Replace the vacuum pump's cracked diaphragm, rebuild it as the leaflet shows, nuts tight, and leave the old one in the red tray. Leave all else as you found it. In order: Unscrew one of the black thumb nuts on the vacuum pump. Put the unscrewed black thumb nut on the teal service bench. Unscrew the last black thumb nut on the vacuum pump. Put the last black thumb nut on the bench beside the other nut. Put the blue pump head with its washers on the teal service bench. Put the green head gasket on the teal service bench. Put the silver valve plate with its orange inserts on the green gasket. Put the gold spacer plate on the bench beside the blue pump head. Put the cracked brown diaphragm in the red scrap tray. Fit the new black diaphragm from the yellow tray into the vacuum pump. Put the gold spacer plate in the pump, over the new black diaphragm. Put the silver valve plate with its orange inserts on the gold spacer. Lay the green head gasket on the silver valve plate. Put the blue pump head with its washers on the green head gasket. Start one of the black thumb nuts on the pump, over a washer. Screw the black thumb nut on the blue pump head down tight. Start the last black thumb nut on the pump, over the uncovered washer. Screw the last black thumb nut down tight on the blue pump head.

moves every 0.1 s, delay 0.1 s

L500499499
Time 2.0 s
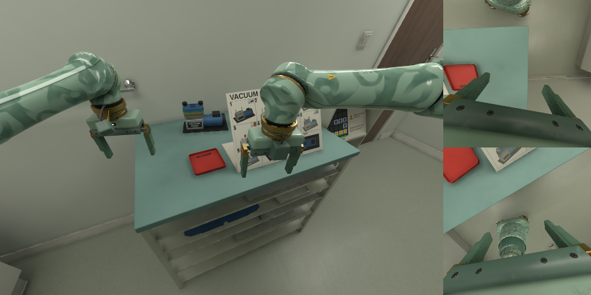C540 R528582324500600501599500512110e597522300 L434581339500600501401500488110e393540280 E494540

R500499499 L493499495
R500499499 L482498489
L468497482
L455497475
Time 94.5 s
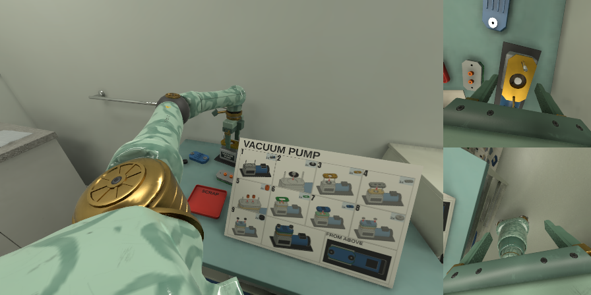C533 R601585228501600501540500408110e598525155 L512603415500600501551499586077e465542359 E567533

hold
L500499500500499500466
hold
hold
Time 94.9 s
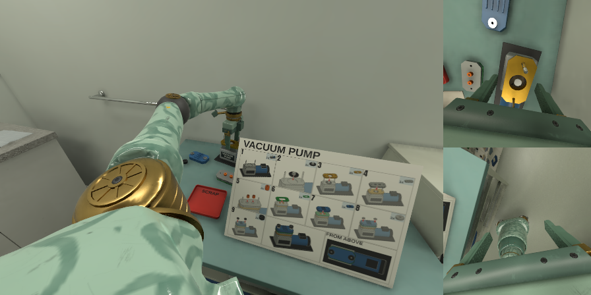C533 R601585228501600501540500408110e598525155 L511604416500600501550499587071e465543359 E567533

hold
hold
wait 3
L500492499
L500483499
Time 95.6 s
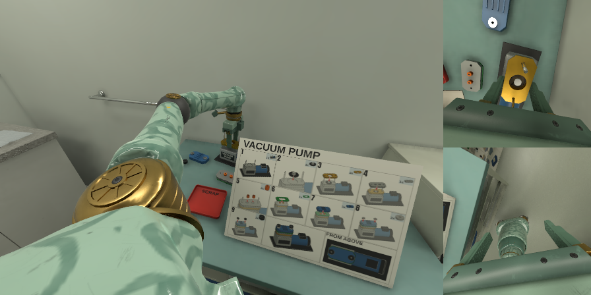C533 R601585228501600501540500408110e598525155 L511604416500600501550499587052e465542359 E567533

L500479500
L500479500
L500479499
L499479499
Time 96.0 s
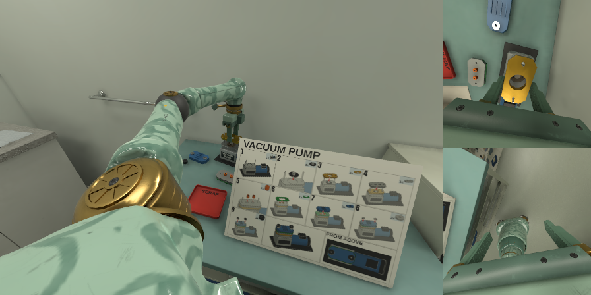C533 R601585228501600501540500408110e598525155 L512595416501600501550499587052e465541359 E567533

L498479498
L495479496
L486484489
L476492482
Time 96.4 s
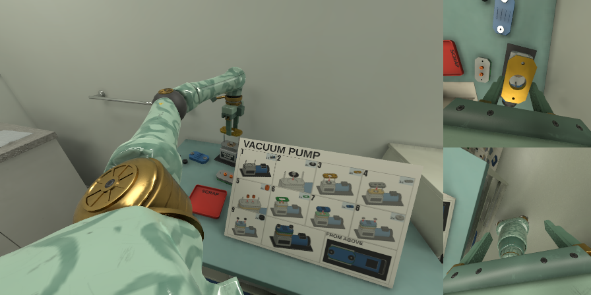C533 R601585228501600501540500408110e598525155 L510586414501600501550499587052e464539359 E567533

L467500475
L462507470
L463519471e455523481
L468530474e462524480
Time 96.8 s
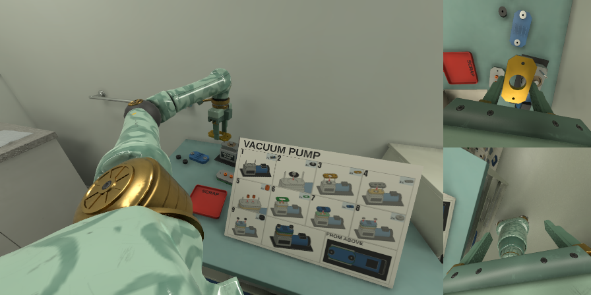C533 R601585228501600501540500408110e598525155 L496588403501600502550498587052e446545354 E567533

L472538477e468522481
L475542480e473520481
L476543481500499500500e475519480
L478542482e478519480
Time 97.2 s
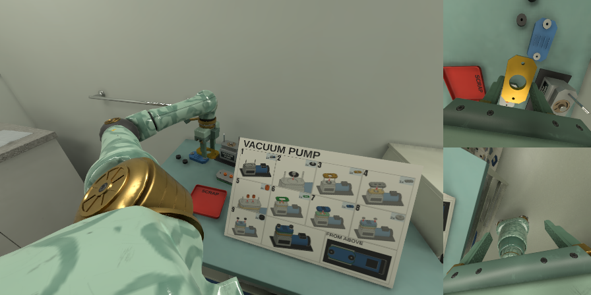C533 R601585228501600501540500408110e598525155 L484605393501600501550499587052e431555346 E567533

L482538485e484518483
L488533490e490513488
L493523495e496509494
L497514498
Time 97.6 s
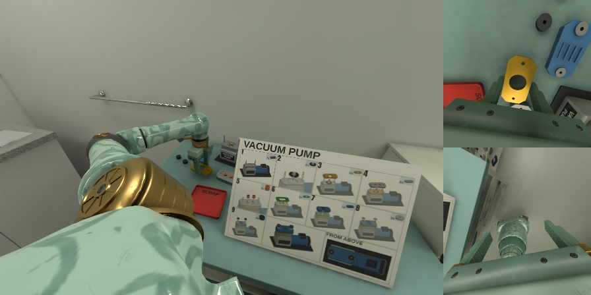C533 R601585228501600501540500408110e598525155 L478622388501600501549499587052e424562339 E567533

L500509499
L500507500
L500504500
hold
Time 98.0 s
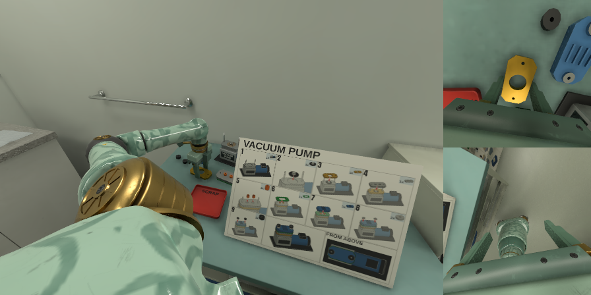C533 R601585228501600501540500408110e598525155 L478626388501600501549499587052e424563338 E567533

hold
L499500500500500500526
hold
hold
hold
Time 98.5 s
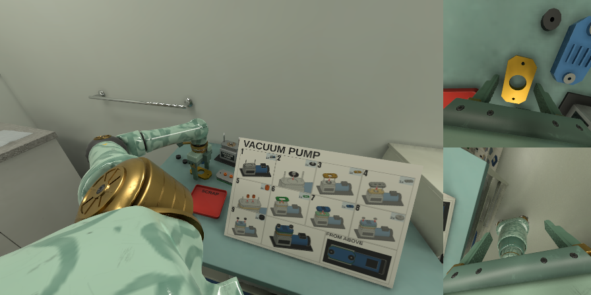C533 R601585228501600501540500408110e598525155 L477626388501600501549499587078e424563338 E567533

L501493500
L501481501500502500500
L507472506500506500460
L517470514500511500460e516489516
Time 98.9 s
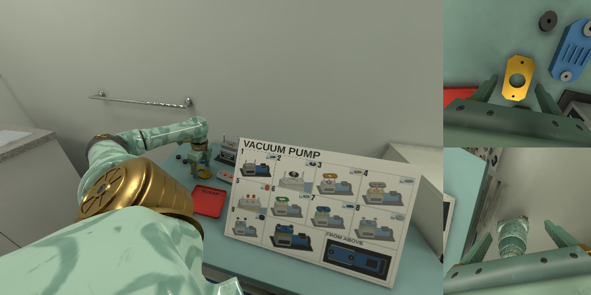C533 R601585228501600501540500408110e598525155 L478622388501600501550499587078e424562338 E567533

L528469522500518500460e527485524
L535467529500526501487e536479528
L539465532500531501500
L540463533500533500500
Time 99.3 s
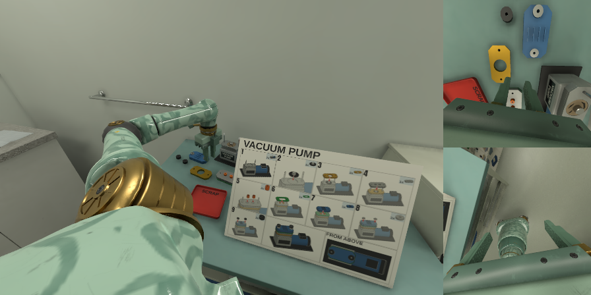C533 R601585228501600501540500408110e598525155 L488609397501600501571499570028e435555348 E567533

L538466531500532500500
L535470528501529500500
L528482523501524500500
L519499516501519499500
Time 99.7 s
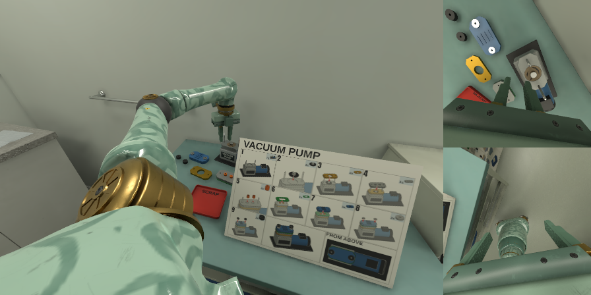C533 R601585228501600501540500408110e598525155 L505594411500600501596500530028e456541357 E567533

L510513510501513499500
L503520505501507500500
L500517501
L500508500
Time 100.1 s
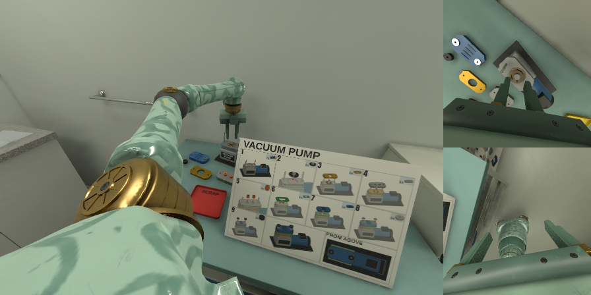C533 R601585228501600501540500408110e598525155 L510598416500600501600500509028e465539359 E567533

hold
hold
hold
hold
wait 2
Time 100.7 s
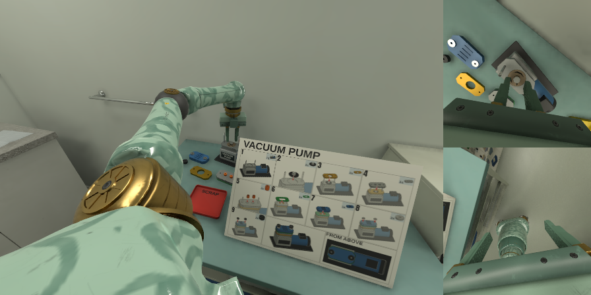C533 R601585228501600501540500408110e598525155 L511599416501600502600499509028e465539359 E567533

L499505500
L498510500
L499511500
L499508500
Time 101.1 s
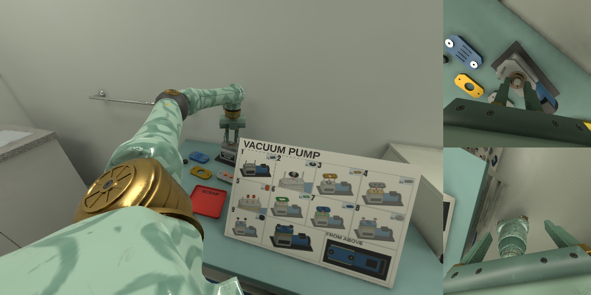C533 R601585228501600501540500408110e598525155 L510602416501600502600499509028e465540359 E567533

L499504500
hold
hold
L500499500500500500484
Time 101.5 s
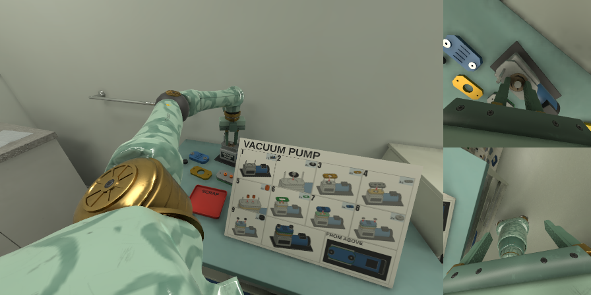C533 R601585228501600501540500408110e598525155 L510604416501600502600499509028e465541359 E567533

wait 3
L500500499500500500497
hold
hold
L499486499
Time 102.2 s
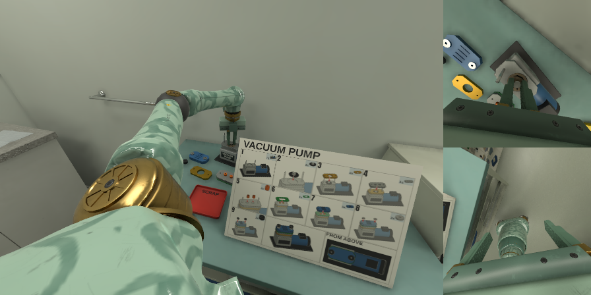C533 R601585228501600501540500408110e598525155 L510604416500600502600499509015e465540359 E567533

L498475497500501500500
L495476488500502500500
L491485478500503500500
L485499465500505500500
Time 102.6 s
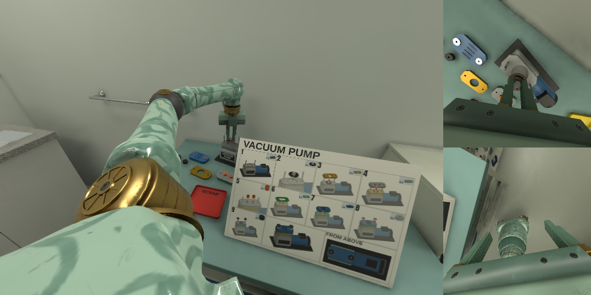C533 R601585228501600501540500408110e598525155 L509596413501600502600499507015e461540359 E567533

L481510453499506500500
L478516445499507500500
L477518441499508500500
L476518440499508501500e459527475
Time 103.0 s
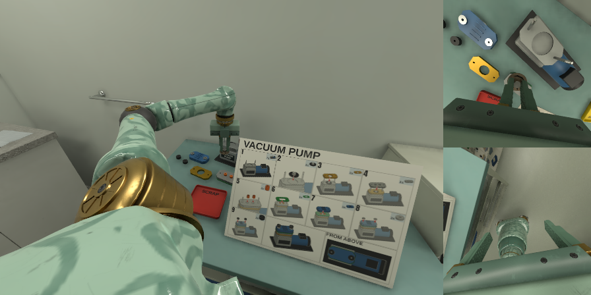C533 R601585228501600501540500408110e598525155 L501600392501600502600499497015e442549353 E567533

L476518439499508501500e464526473
L477519439498508500500
L477518441498508500500
L479516447499506501500
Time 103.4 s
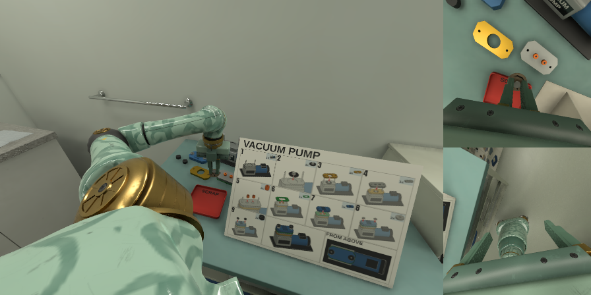C533 R601585228501600501540500408110e598525155 L492608366501600502599499485015e425559340 E567533

L483514456499504501500e480511475
L489514471
L494514484498501500500
L497508494
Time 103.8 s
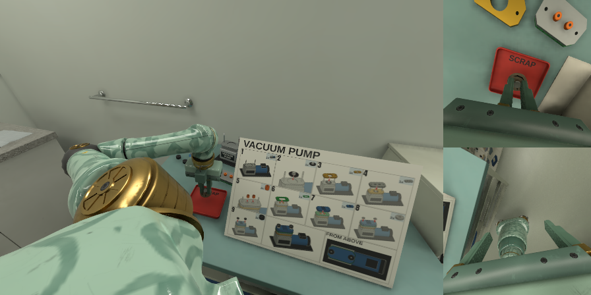C533 R601585228501600501540500408110e598525155 L485615350501600502598500480015e415565328 E567533

L499502498
hold
hold
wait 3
L500510500
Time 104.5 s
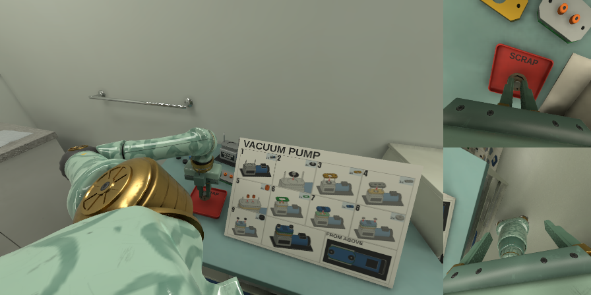C533 R601585228501600501540500408110e598525155 L485616349501600501598499479015e415565328 E567533

L500520500e501511496
L500518500e500512495
L499512499
L499506499
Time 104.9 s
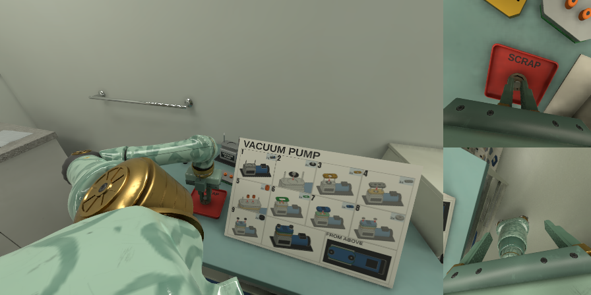C533 R601585228501600501540500408110e598525155 L485622349501600501598500479015e416568327 E567533

hold
hold
L500501500500500500515
hold
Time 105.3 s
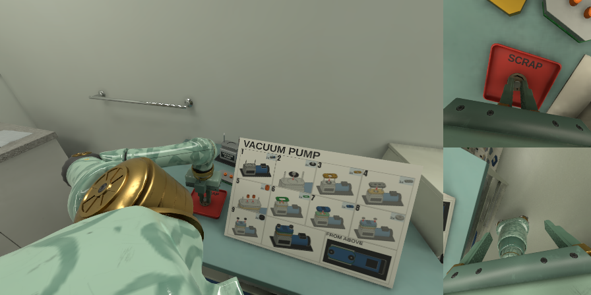C533 R601585228501600501540500408110e598525155 L485624349501600501598500479015e416569326 E567533

L500500500
hold
L500497500
L500487501
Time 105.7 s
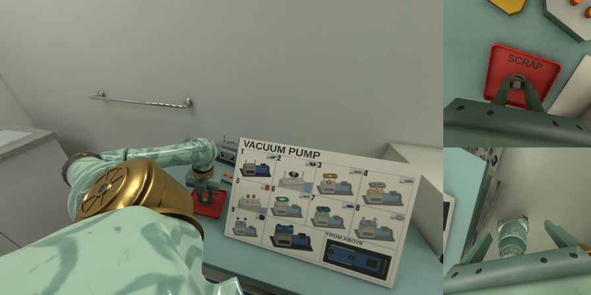C533 R601585228501600501540500408110e598525155 L485624349501600501598500479030e416569327 E567533

L500475503500499500500e500487506
L502467512500497500500e504486511
L504464525500495500500e509483517
L507466540500493500500e515481523
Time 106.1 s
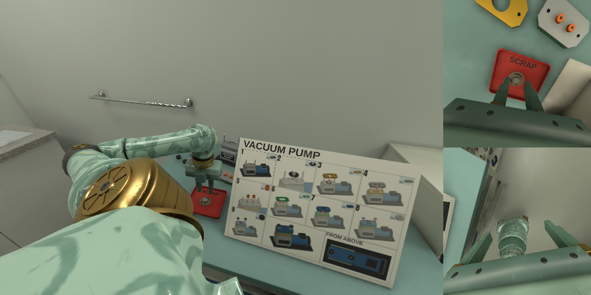C533 R601585228501600501540500408110e598525155 L486612353501600501598499482030e416564329 E567533

L509468550500492500500e520482526
L509469554500491500500e523482526
L509469555500491500500e525482525
L508471552501492500500e527485523
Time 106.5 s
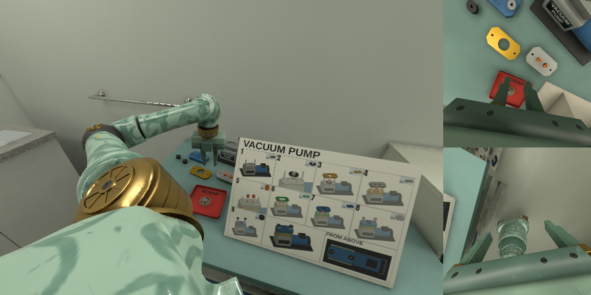C533 R600585228501600501540500408110e598525155 L489598375501600501600499495030e424556340 E567533

L507473548501493500500
L506479538501495500500
L504486525
L501493512
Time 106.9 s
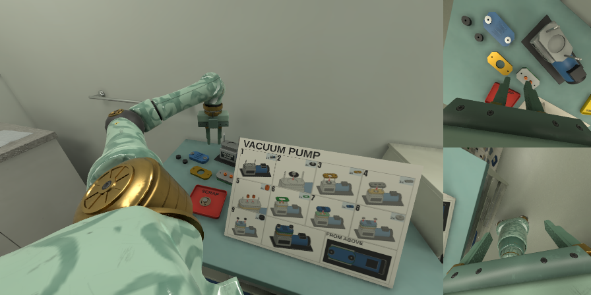C533 R601585228501600501540500408110e598525155 L492588393501600500600499504030e435550349 E567533

hold
hold
hold
L500499500
hold
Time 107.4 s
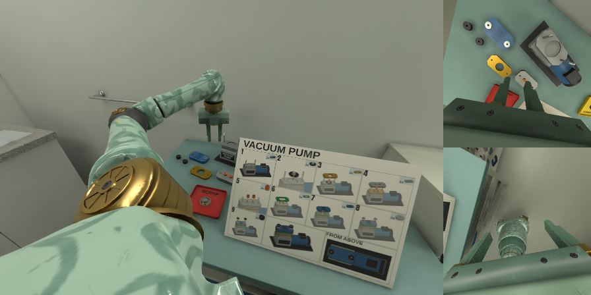C533 R601585228501600501540500408110e598525155 L492587395501600501600499504030e437549350 E567533

R499496500 L499496500e499492500
R499489499e500495501 L499490500e497481499
R499483499e495482500 L499484499e497472499
R499479499e493473500 L499479499e497468499
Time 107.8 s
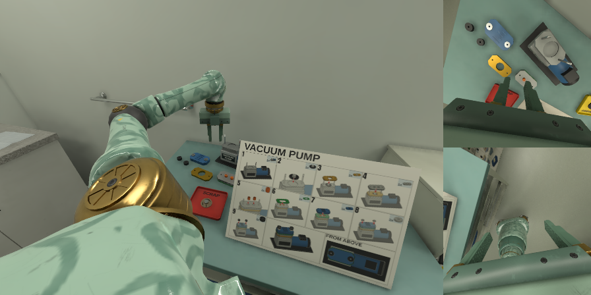C533 R602585228501600500540500408110e599527156 L493587395501600501600499504030e438548350 E567533

R500473500e493470500 L500473500e497464499
R499470499e493471500 L499470500e498466499
R500470500500500499500e493472500 L500471499e499470500
R500474500e494475500 L500474499e499473500
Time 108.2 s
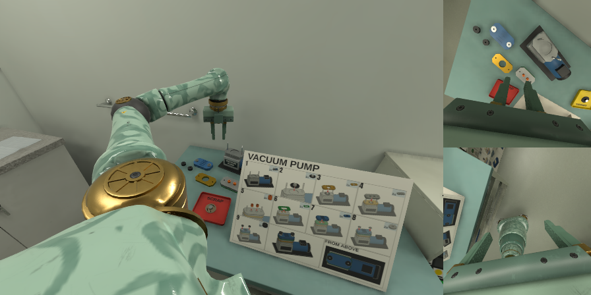C533 R605583230501600501540500408110e599523158 L497585397501600501600499504030e441542352 E567533

R500478500e495477500 L500477500e499475500
R500478500e495476500 L500477500e499475500
R500479500e495477500 L500478500e499475500
R500479499e496478500 L500479500e499476500
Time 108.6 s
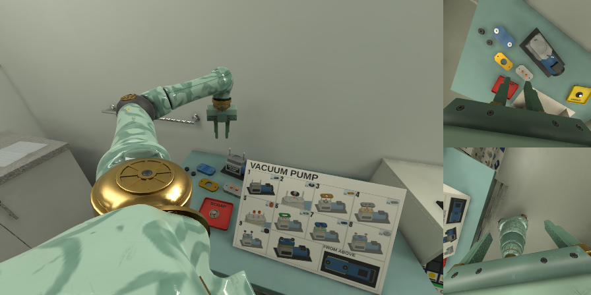C533 R608583231502600501540500408110e599524159 L499585398501600501600499504030e443542353 E567533

R500478499e496477500 L500478500e500477500
R500477500e496477500 L500478499e499476500
R500478500e496477501 L500478499e500476500
R500481500e497479501 L500480500e500477500
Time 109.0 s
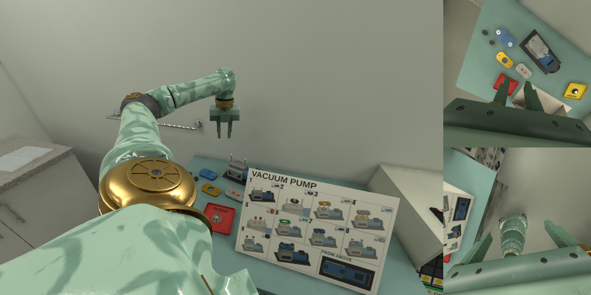C533 R611584232501600501540500408110e600524160 L502586399501600501600499504030e445542354 E567533

R500486500500500501500e498481501 L500486500e500477500
R500492500e499488501 L500492500e500485499
L500497500e500495500
Le501499500
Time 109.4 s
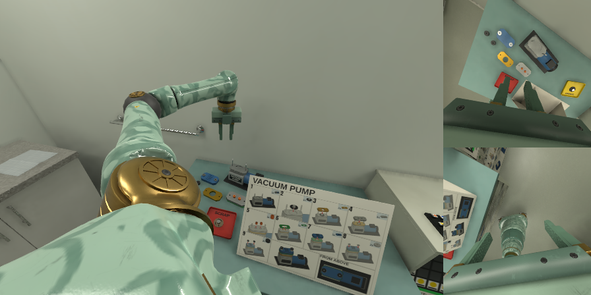C533 R612586233500600500540500408110e601523162 L504588400501600501600499504030e447540355 E567533

R500499500
hold
hold
B501500500
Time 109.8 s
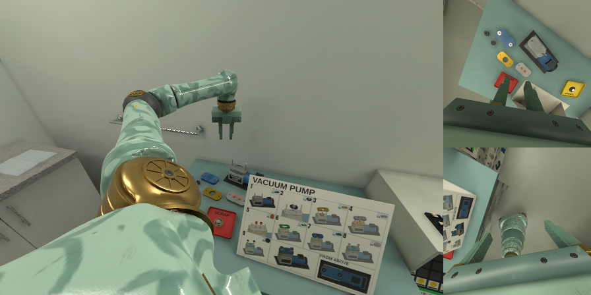C533 R612586233500600500540500408110e601523161 L503588400501600501600499504030e447539354 E567533

B503498498
B506496495
B510494492
B513492489
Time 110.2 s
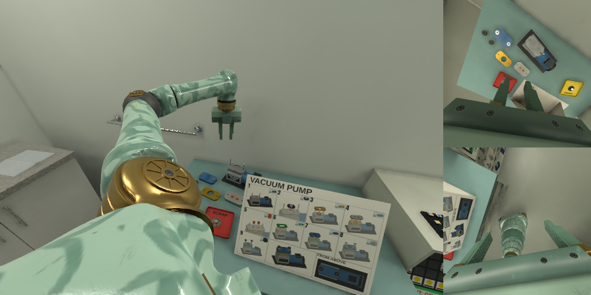C533 R612586233501600500540500408110e601523162 L504588400501600501600499504030e446539354 E567533

B516490487
B520488485
B522486483
B524485481
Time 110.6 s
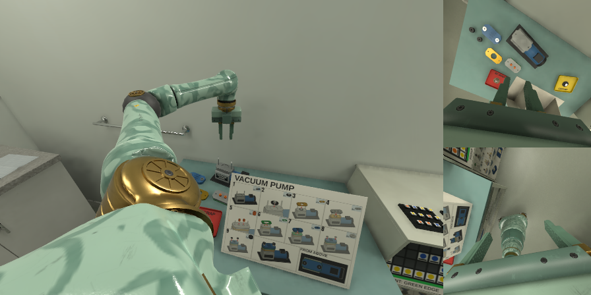C533 R612586233501600500540500408110e600523162 L504588400501600501600499504030e445539354 E567533

B526484479
B528483478
B529482478
B529482477
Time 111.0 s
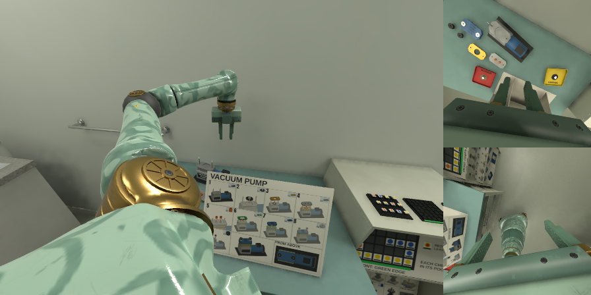C533 R612586233500600500540500408110e599523162 L503587400501600501600499504030e444539354 E567533

B530481476
B530481476
B529482478
B528483478
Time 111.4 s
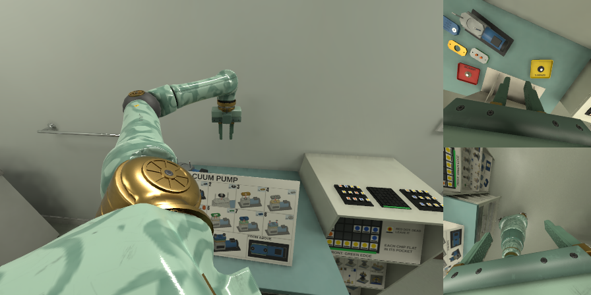C533 R612586233500600500540500408110e599523163 L503587400501600501600499504030e443539354 E567533

B526484479
B524485481
B522486483
B519488485
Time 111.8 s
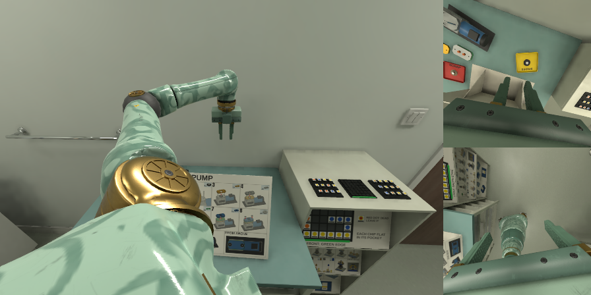C533 R612586233500600500540500408110e599523162 L503587400501600501600499504030e444539354 E567533

B517490487
B514492489
B510494492
B506496495
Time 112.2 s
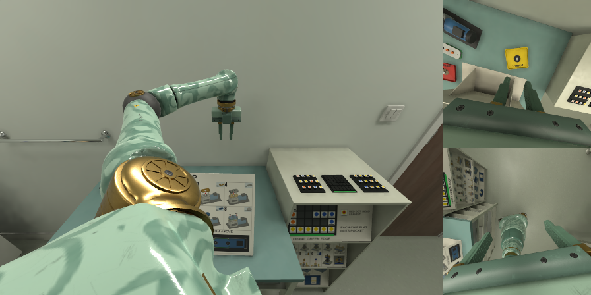C533 R612586233500600500540500408110e600523162 L503587400501600501600499504030e445539354 E567533

B503498498
hold
R499499500
hold
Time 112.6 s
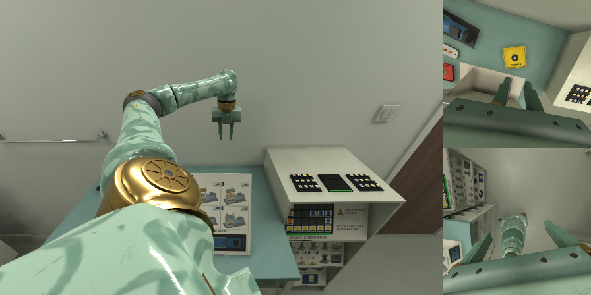C533 R612586233500600500540500408110e601523161 L503587400501600501600499504030e447539354 E567533

hold
L499511499
L498524499
L497538499
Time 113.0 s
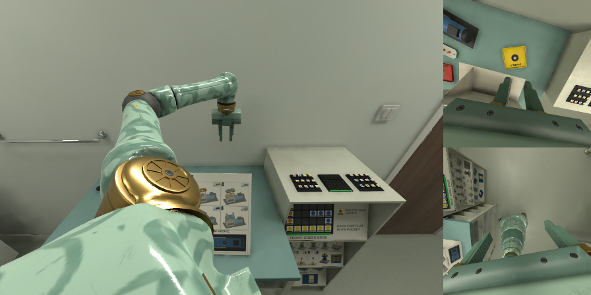C533 R612586233500600500540500408110e600523162 L503591400501600501600499504030e446539354 E567533

L496549498
L496555498
L496558498500500500500
L496559498
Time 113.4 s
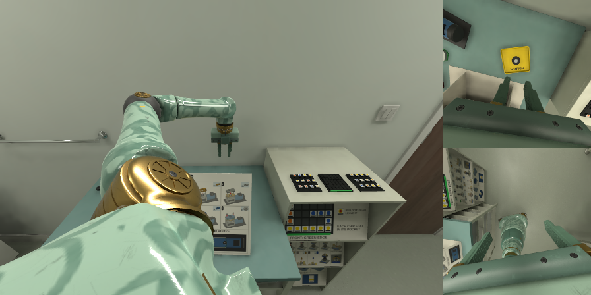C533 R612586233500600500540500408110e601523161 L502613400500600501600499504030e447541354 E567533

L497559498
L498557498
L499554499501500500497
L499545499
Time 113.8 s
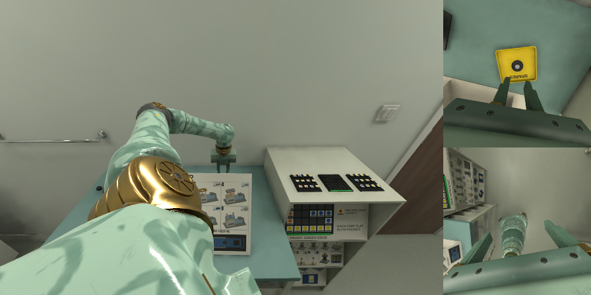C533 R612586233500600500540500408110e601523161 L501638399500600501600500504030e452548356 E567533

L499536499
L500528499
L500521500
L500511500
